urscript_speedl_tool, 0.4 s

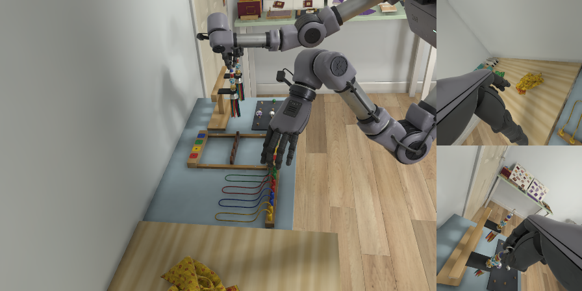R -27 658 1468, 0 100 0, 40 0 92, 7, tips 15 34 124, 21 55 125, 5 56 126, -12 42 56, -28 40 51. L 87 605 809, -9 100 -1, 61 7 79, 96, tips 15 12 123, 26 -105 124, 5 -106 125, -16 -106 122, -40 -102 103. Base. Camera 934, -7 58 81, 99 11 0

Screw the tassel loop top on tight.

speedl(in_tool([-0.002, -0.004, 0.000, 0.00, 0.00, -0.59]), a=5) # right
rq_move(203) # right
set_thumb([0.000, -0.017, 0.001]) # right
set_index([0.003, 0.025, 0.000]) # right
set_middle([0.000, 0.022, 0.000]) # right
set_ring([0.000, -0.001, 0.008]) # right
set_little([-0.001, -0.003, 0.008]) # right
speedl(in_tool([0.000, 0.000, 0.000, 0.00, 0.00, 0.00]), a=5) # left
rq_move(0) # left
set_thumb([0.000, 0.000, 0.000]) # left
set_index([0.000, 0.000, 0.000]) # left
set_middle([0.000, 0.000, 0.000]) # left
set_ring([0.000, 0.000, 0.000]) # left
set_little([0.000, 0.000, 0.000]) # left
set_base([0.000, 0.000, 0.000])
